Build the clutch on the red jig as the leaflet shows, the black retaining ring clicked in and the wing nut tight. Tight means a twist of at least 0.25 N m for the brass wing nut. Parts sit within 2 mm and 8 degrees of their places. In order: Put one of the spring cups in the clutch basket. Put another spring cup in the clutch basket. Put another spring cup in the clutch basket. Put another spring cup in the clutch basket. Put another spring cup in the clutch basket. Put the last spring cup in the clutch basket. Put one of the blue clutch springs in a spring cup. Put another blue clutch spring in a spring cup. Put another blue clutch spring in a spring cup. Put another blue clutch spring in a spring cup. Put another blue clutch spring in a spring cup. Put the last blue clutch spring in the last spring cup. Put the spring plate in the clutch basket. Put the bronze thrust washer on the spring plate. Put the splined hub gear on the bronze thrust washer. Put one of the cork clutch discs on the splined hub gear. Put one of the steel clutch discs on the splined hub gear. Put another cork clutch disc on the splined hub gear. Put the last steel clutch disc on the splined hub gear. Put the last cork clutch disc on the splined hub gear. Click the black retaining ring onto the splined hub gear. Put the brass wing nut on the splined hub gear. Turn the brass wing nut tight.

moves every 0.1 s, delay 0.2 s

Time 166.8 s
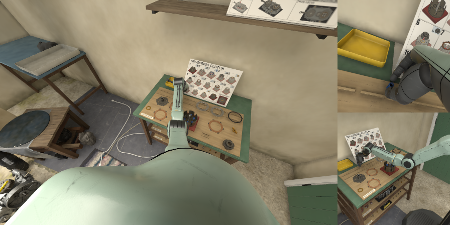C553 R525681437483597515564500577008t519537649i521575651m507553590r487548579e513637323

hold
R500506503
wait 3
Rt500505500i500495500
Rt501506500i501494500
Rt501506500i501494500
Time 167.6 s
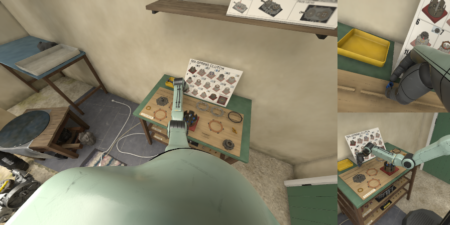C553 R526681437483597515564500577008t519537649i521575651m507553590r487548579e513637323

Rt500502499i500496499
Rt500506498i501493498m501500497r500500498
Ri501493498m501500496r500500496
Rt500507498
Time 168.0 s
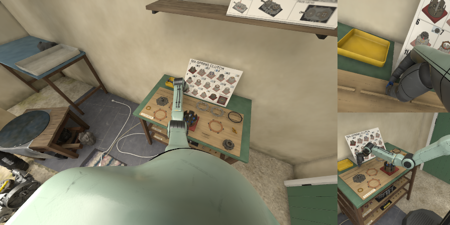C553 R526681437483597515564500577001t520541649i521569651m507552590r487548579e513637323

Rt501507498i501494498m500500496r500500496
Rm500500496r500500497
Rm500500496r500500497
R499503503m500500496r500501497
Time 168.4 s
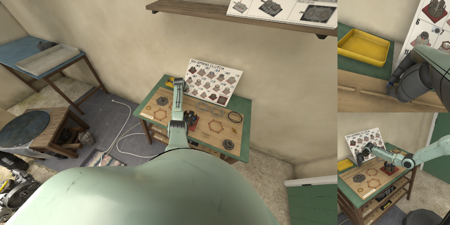C553 R526681437483597515564500577000t519542648i522569650m508553584r487548574e513637323

R500497501
R501491497500501500500m500501497r500501498
R502487493
R502486488500501500500r500502499
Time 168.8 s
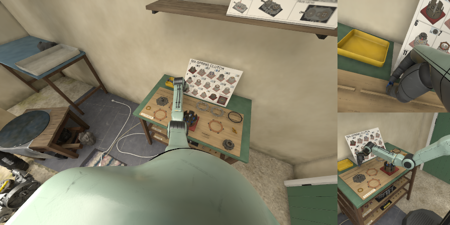C553 R525680436483597514564500577000t520542648i522569650m508553580r487549571e513638322

R504487481499502500500
R505486473499504500500
R506485467499504500500
R507484463499505500500
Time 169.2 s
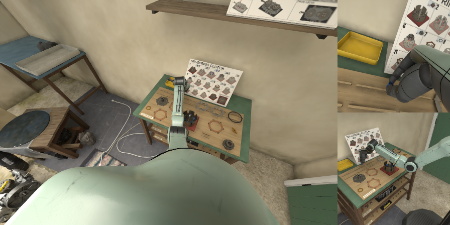C553 R527672427483597515567500575000t520542648i522569650m508554578r487551570e513643317

R507483459499506500500
R508484455499506500500
R508487453499506500500
R508491452498506500500
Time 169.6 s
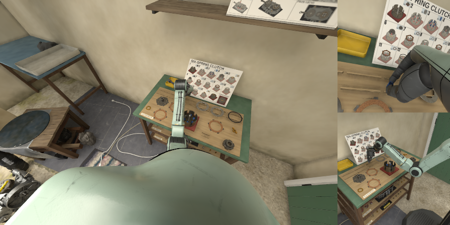C553 R530663408485597518573499569000t520542648i522569650m508554578r487551570e513651306

R508495451498506500500
R508498453498506500500
R508501457498506500500
R506504466499504500500
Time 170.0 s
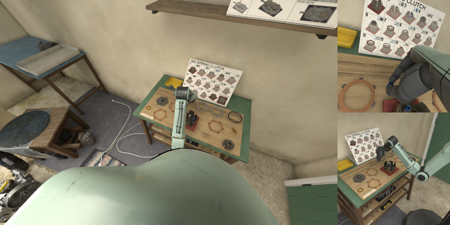C553 R533659385486597519579499562000t520542648i522569650m508554578r487551570e512659292

R504507475499503500500
R503506485
R502504496
hold
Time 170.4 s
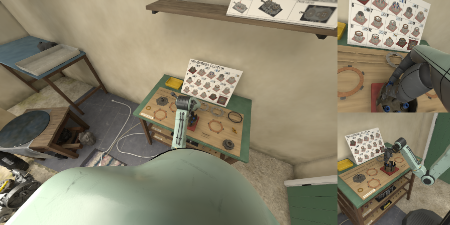C553 R536660371487597520582500557000t520542648i522569650m508554578r487551570e512663280

hold
hold
hold
hold
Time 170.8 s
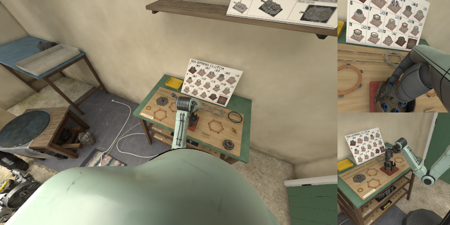C553 R536660370487597519582500557000t520542648i522569650m508554578r487551570e512663279

R500502503
hold
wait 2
R499507503
R499512503
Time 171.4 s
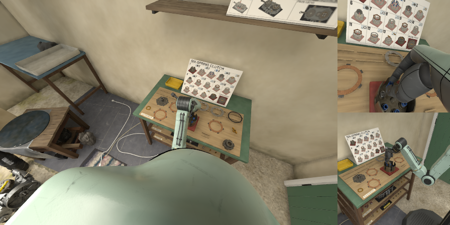C553 R536660370487597519582500557000t520542648i522569650m508554578r487551570e512663279

R500515502
R500517502
R500518502
R500517502
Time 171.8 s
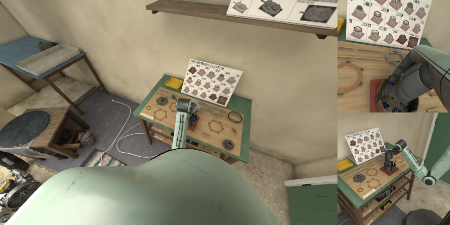C553 R536665370487597519582500557000t520542648i522569650m508554578r487551570e511664277

R500515502
R499512502
R499510502
R500508502
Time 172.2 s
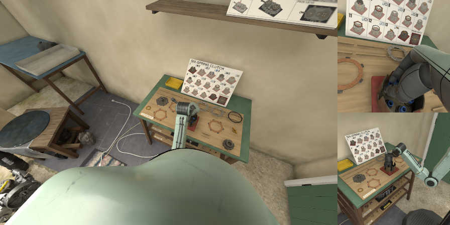C553 R536670370487597519582500557000t520542648i522569650m508554578r487551570e511665273

hold
hold
hold
Rt501503499i501497499
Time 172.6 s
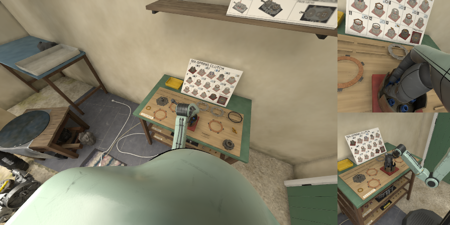C553 R536673370487597519582500557000t520542648i522569650m508554578r487551570e511665271

Rt501500500i500499500
Rt500499500i500501500
hold
Rt500499500i500501500
Rt500499500i500501500
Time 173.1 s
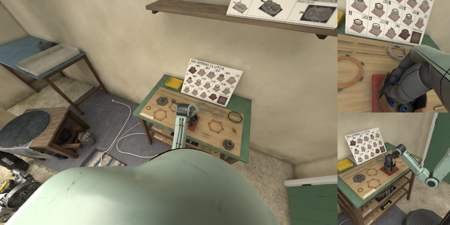C553 R536673370487597519582500557002t520541649i522570651m508554578r487551570e511665271

Rt499497500i499504500
Rt500497500
Rt500498500m500500502r500498504
Rr500499506
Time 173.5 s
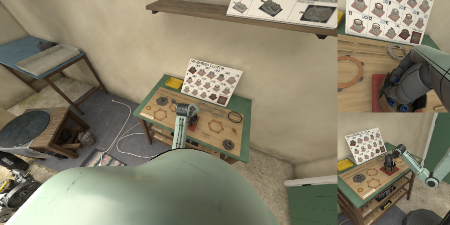C553 R536673370487597519582500557005t519539649i521573650m508554578r487551570e511665271

Rm500497506r500499506
Rm500498506r500499505
R500501503m499499507
R500498502m499500506
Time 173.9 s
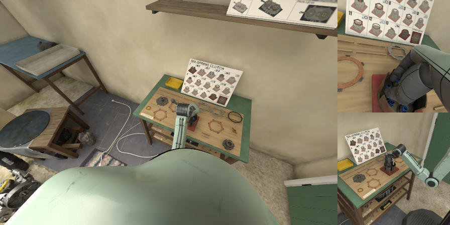C553 R536673370487597519582500557006t520537649i521575651m509552582r487550576e511665271

R500494502m499501506
R500490502m500502503
R499488502m500501500r500500501
R499487502
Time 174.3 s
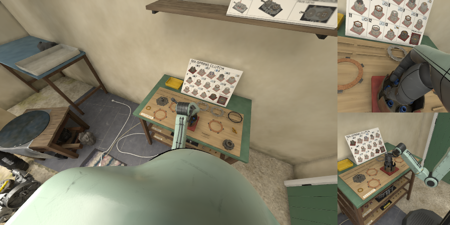C553 R536670370487597519583500557007t520537649i521575651m508552590r487549578e511665273

R500490503
R500497503r500500501
hold
hold
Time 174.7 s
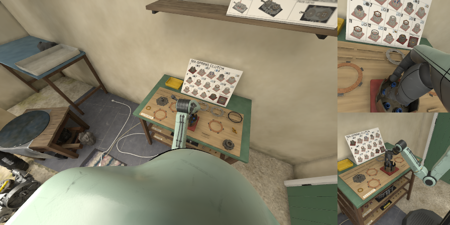C553 R536664370487597519582500557007t520537649i521574651m508552589r487549579e511664276

R495498507499498500500t500499500i500501499
R489494513499495499500t500496500i499505499
R482493519498492498500t500493500i499508500
R477494524498489498500
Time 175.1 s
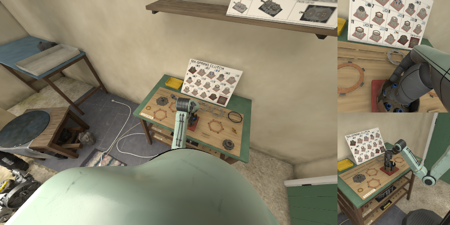C553 R535663371487598518581500558007t519537649i521574650m508552589r487549580e511664278

R474495528497486498500
R471496530497484498500
R471497531498483497500
R471500530498483497500
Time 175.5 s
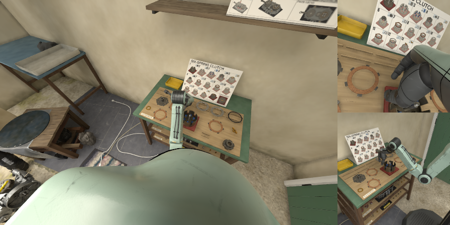C553 R524660381488599512569500572017t519531649i520582650m508552589r487549580e510661287

R471503529498483497500
R472505529498483497500
R472509530499483497500
R471512530500483496500
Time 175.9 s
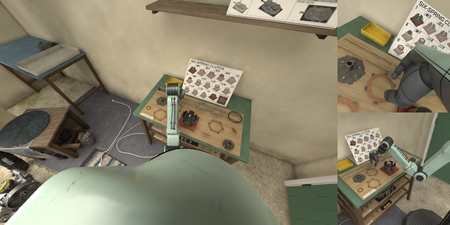C553 R512660393490599504548501588017t519531649i520582650m508552589r487549580e508657297

R470515531500483496500
R470518531500483497500
R472520529500485497500
R474519526500487497500
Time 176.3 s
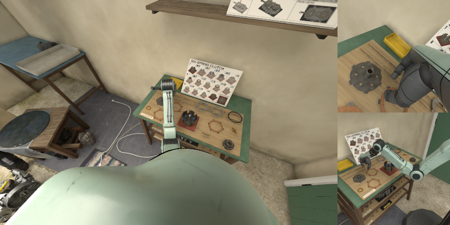C553 R499664405496600500523501597017t519530649i520582650m508552589r487549580e505652304

R480516522501491498500
R485514516501494499500
R492509510
R498505505501499500500
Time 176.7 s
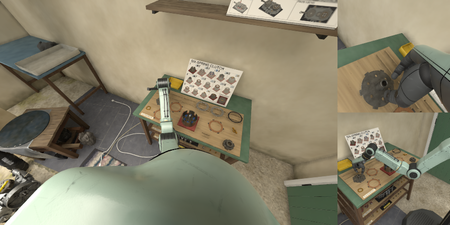C553 R490671414500600499506501600017t519530649i520582650m508552589r487549580e502648310

hold
hold
hold
hold
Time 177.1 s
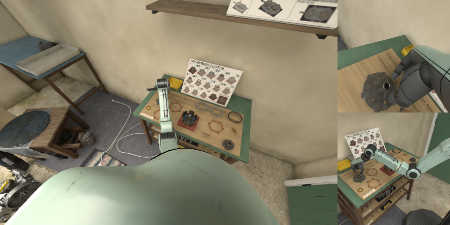C553 R488672415500600500504500600017t519530649i520582650m508552589r487549580e501648311

R499503504
R499503505
hold
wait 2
R499509503
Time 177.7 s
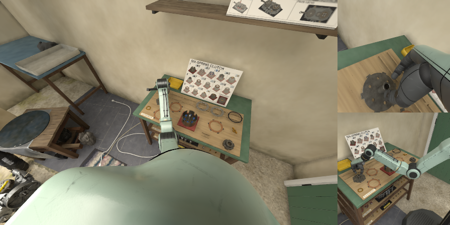C553 R488672416500600500504500600017t519530649i520582650m508552589r487549580e501648311

R499514503
R499516503
R499515503500501500500
R499512504
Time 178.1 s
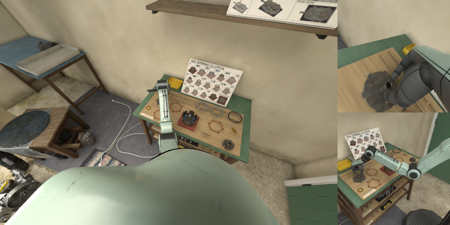C553 R488676416500600500504500600017t519530649i520582650m508552589r487549580e501648310

R499509504
hold
R499504503
hold
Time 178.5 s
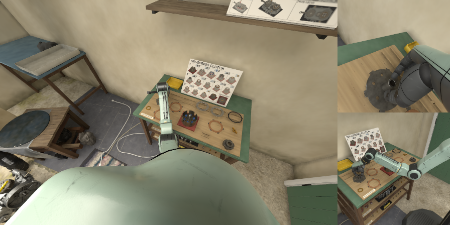C553 R488679416500600500505500600017t519530649i520582650m508552589r487549580e501649309

hold
Rt500502500i500498500
Rt500506500i500494500
Rt500509500i501491500m500500501
Rt500504500i501494500m500500501
Ri500499500
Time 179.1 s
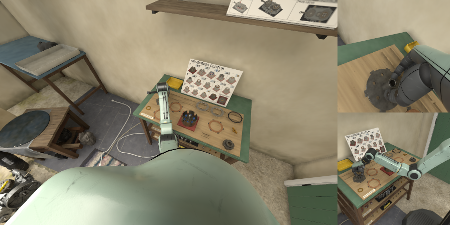C553 R488680416500600500505500600012t520534649i520578650m508552589r487549580e502649309

Rt501503499i501494498m500500499r500500499
Rt501508498i501489497m500500496r500500496
Rt501512497i502486496
Rm500500496r500500496
Rt501513496m500500496r500500497
Rm500500496r500500497
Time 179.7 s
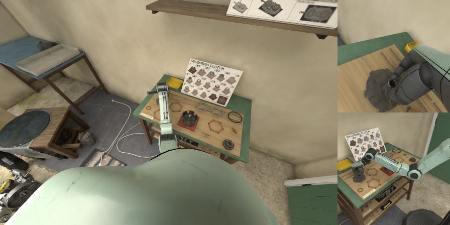C553 R488680416500600500505500600008t520536649i521574650m508552587r487549576e501649309

Rm500500496r500500497
Rt501512497m500500496r500501497
Rt501506499i501493499m500500496r500501497
R500498502t501505499i501495499m500500497r500501497
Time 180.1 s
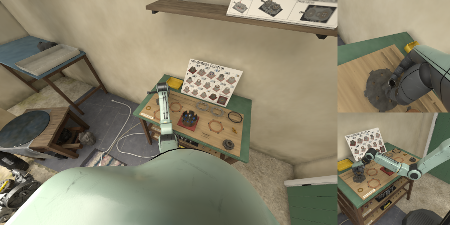C553 R488680416500600500505500600007t520537648i521574650m508553582r487549573e501649309

R502493500m500501498r499501498
R506489497t501506499i501494498m500501500
R509487494r500501501
R513488489499501500500i500496499m500500501r500500501
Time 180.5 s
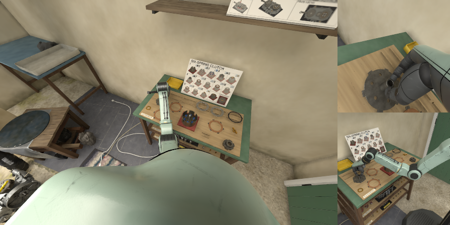C553 R489678415500600500505500600007t520537648i521574650m508553578r487550569e502649308

R517488485t499502499i500497499
R520487483500501500500t499497501i499504501m500499512r500497510
R514492489
Rt500501500i500499500m500500507r500499507
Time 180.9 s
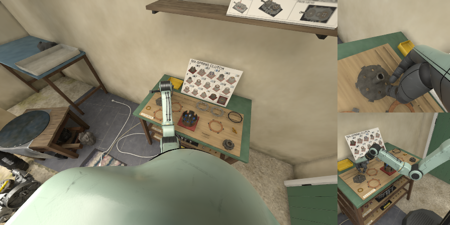C553 R494672410500600500506500600000t521542648i522568649m508554578r486551570e504651306

Rt500499501i500502501m500500501
R499503502500500500500t500498501i500503501m500500501r500500501
R495501505t500493501i499508501
R489500511t500491500i499509500
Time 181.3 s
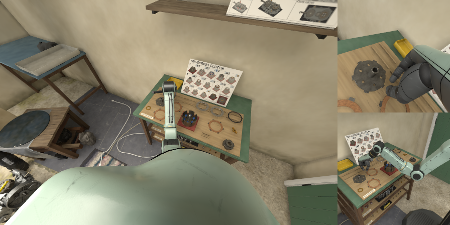C553 R499668405499600501507499600001t520541648i522570649m508553589r486548579e506653304

R482504517499499499500
R477510521i499504500
R478513520499499500500
R483513516
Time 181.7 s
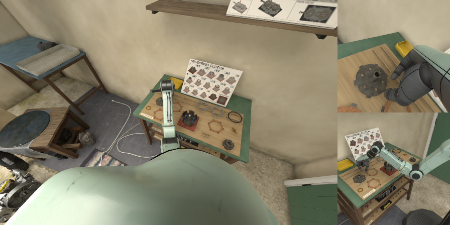C553 R496668408499600501507499600013t520533649i521579650m508552590r486548580e504651306

R490510511
R496506506
hold
hold
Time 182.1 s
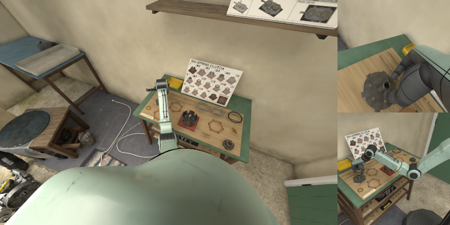C553 R487672414500600499505501600017t519531649i520581650m508553590r486548580e501648310

hold
hold
hold
R499508504500499499500
R499514504
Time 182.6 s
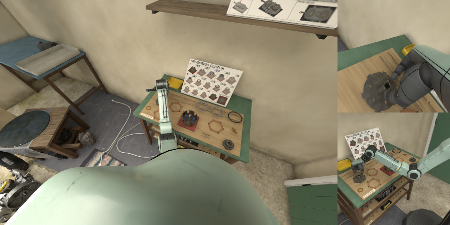C553 R487673414499600500505500600017t519531649i520581650m508553590r486548580e501649310

R499515504
R499513504
R499512503
R499510503
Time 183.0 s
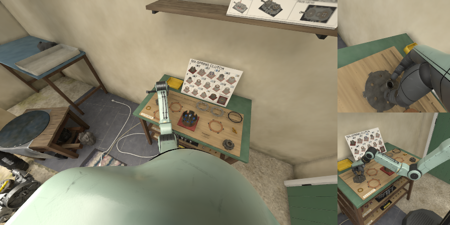C553 R487677414500600500504500600017t519531649i520581650m508553590r486548580e501649309

hold
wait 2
Rt500505500i500496500
Rt500506500i501494500
Rt500506500i501494500
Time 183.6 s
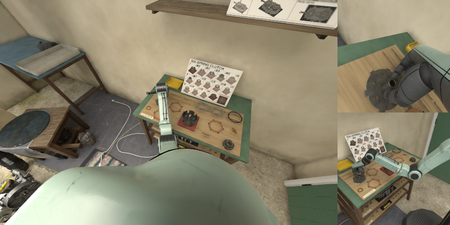C553 R487679414500600500504500600017t519531649i520581650m508553590r486548580e501650308

Rt500505500i501494500
Rt500501499i500498499
Rt501505498i501493498m500500498r500500499
Rt501510497i502489497m500499496r500500496
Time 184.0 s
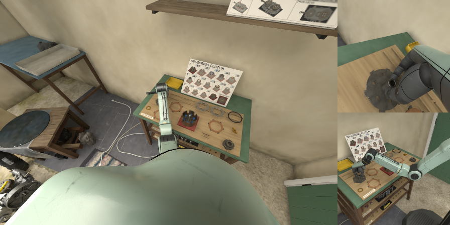C553 R487679414500600500504500600009t520536649i521576650m508553590r486548580e501650308

Rt501513497i502487496
Rm500500496r500500496
Rm500500496r500500497
Rm500500496r500500497
Rm500500496r500501497
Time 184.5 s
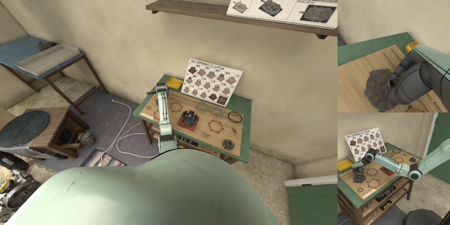C553 R487679414500600500504500600007t520537648i521575650m508552585r486548575e501650308

Rm500500496r500501497
R500500503
R501496501m500500496r500501497
R504491499
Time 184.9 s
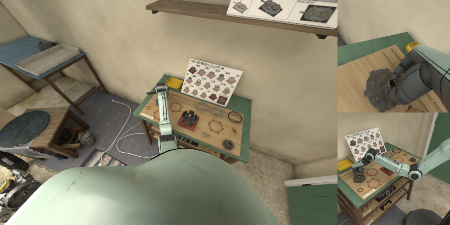C553 R487679414500600500504500600007t519537648i521575650m508552580r486549571e501650308

R507488496500501500500
R512485492m500502499r500502498
R516485487
R520485484499501500500
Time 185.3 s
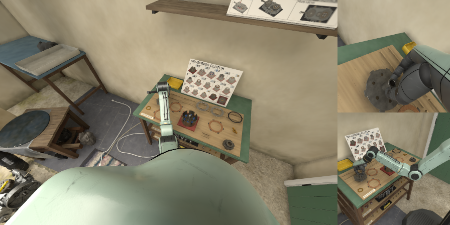C553 R490674412500600500505500600007t520537649i521575650m508552577r486550569e502650307

R523484480499502500500
R526481478499502500500
R529480475499502499500
R532480473499503499500
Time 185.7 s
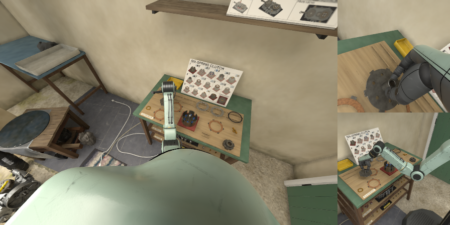C553 R500666402500600501507499600008t519537649i521575650m508554576r486552567e505653303

R534481471499503500500
R534483470499503500500
R535486469
R536488468498503499500
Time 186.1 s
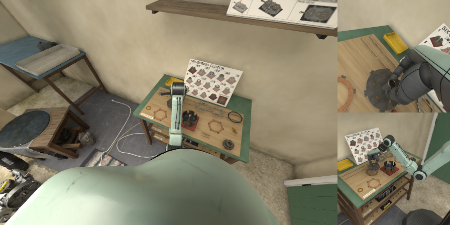C553 R514657389500600501512499599008t519537649i521575650m508554576r486552567e510656297

R536490468498503500500
R534494470499502500500
R531499473499502499500
R526503478499502499500
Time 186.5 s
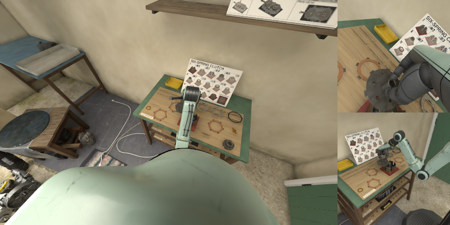C553 R530652374500600501516499599008t519537649i521575650m508554576r486552567e516659291

R519505485
R512507492499501500500
R505508498
R501509502
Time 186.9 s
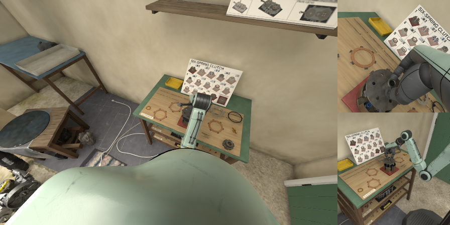C553 R540653364500600501518499598008t519537649i521575650m508554576r486552567e519661284

R500510503
R500510502
R500510502
R500510502
